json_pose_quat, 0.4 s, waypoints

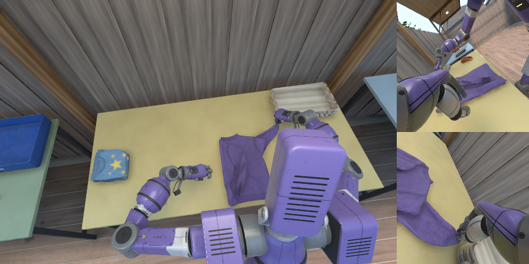R 647 -263 865, 20 -12 -97, 72 69 6, 0, tips 15 42 125, 21 53 126, 5 49 127, -12 47 122. L 356 208 903, 4 -26 -97, -17 95 -26, 21, tips 15 -29 124, 21 -65 125, 4 -65 125, -13 -65 122. Base. Camera 37 216 1943, 49 0 -87, -11 -99 -6
{"right": {"position": [0.647, -0.263, 0.865], "rotation": [0.117, 0.394, 0.911, -0.017], "gripper": 0.000, "thumb": [0.015, 0.042, 0.125], "index": [0.021, 0.053, 0.126], "middle": [0.005, 0.049, 0.127], "ring": [-0.012, 0.047, 0.122]}, "left": {"position": [0.356, 0.208, 0.903], "rotation": [0.009, -0.089, 0.987, -0.132], "gripper": 0.021, "thumb": [0.015, -0.029, 0.124], "index": [0.021, -0.065, 0.125], "middle": [0.004, -0.065, 0.125], "ring": [-0.013, -0.065, 0.122]}, "base": [0.000, 0.000, 0.000]}

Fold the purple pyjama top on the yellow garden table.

{"right": {"position": [0.612, -0.304, 0.863], "rotation": [0.087, 0.497, 0.863, -0.015], "thumb": [0.020, 0.078, 0.106], "index": [0.019, 0.030, 0.115], "middle": [0.006, 0.036, 0.119], "ring": [-0.012, 0.048, 0.122]}, "left": {"rotation": [0.010, -0.089, 0.987, -0.131], "thumb": [0.015, -0.028, 0.124]}}
